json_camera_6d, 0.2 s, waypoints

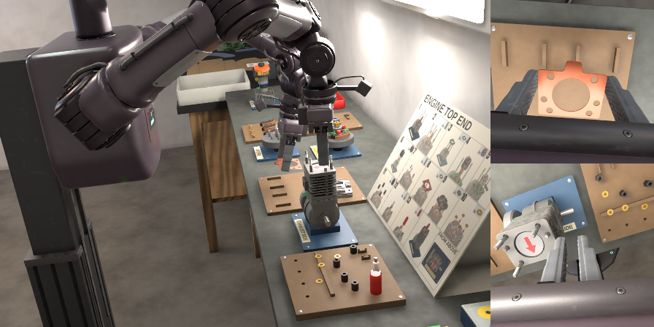R 161 -12 1141, 11 92 37, -15 39 -91, 12. L 100 -7 1457, -14 93 35, -6 -36 93, 75. Base. Camera 630, -11 -92 -38
{"right": {"position": [0.161, -0.012, 1.141], "rotation": [0.982, -0.043, -0.185, -0.155, 0.386, -0.910], "gripper": 0.012}, "left": {"position": [0.100, -0.007, 1.457], "rotation": [-0.988, -0.109, -0.108, -0.062, -0.359, 0.931], "gripper": 0.075}, "base": [0.000, 0.000, 0.000]}

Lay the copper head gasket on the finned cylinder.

{"right": {"position": [0.162, 0.019, 1.104], "rotation": [0.872, 0.092, -0.481, -0.478, 0.374, -0.795], "gripper": 0.012}, "left": {"position": [0.105, -0.029, 1.406], "rotation": [-0.991, -0.083, -0.107, -0.071, -0.360, 0.930], "gripper": 0.071}, "base": [0.000, 0.000, 0.000]}
